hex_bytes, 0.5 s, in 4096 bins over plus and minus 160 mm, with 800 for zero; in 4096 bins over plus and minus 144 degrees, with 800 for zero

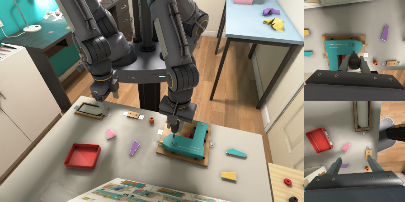R -170 467 470, 0 100 0, 30 0 95, 80. L 71 506 384, -2 100 2, -92 -3 39, 31. Base. Camera 616, -2 70 72, 100 2 0

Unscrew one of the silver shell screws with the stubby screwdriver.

8008008008008008004527FC80A77D8027F58A0FFF800800800
